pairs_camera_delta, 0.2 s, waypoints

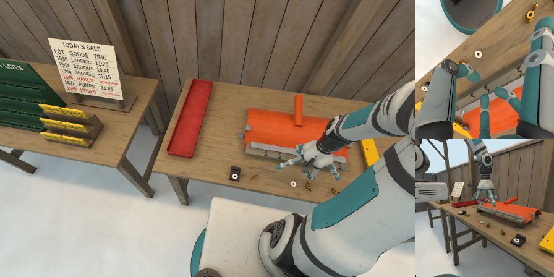R 392 108 759, 0 53 85, 19 -83 52, 38, tips 0 -27 133, 112 -36 130, 16 22 133, -16 22 133, -113 -37 129. Base. Camera 833, 0 -53 -85

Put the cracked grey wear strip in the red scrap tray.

position x=+0 y=+0 z=+0 rotation rx=-0.1 ry=-0.1 rz=+0.1 grip=-1 thumb thumb_x=+0 thumb_y=+0 thumb_z=+0 index index_x=+2 index_y=-1 index_z=-2 middle middle_x=-1 middle_y=+0 middle_z=-1 ring ring_x=+0 ring_y=+0 ring_z=+0 little little_x=+0 little_y=+0 little_z=+0 | base forward=+0 left=+0 turn_left=+0.0
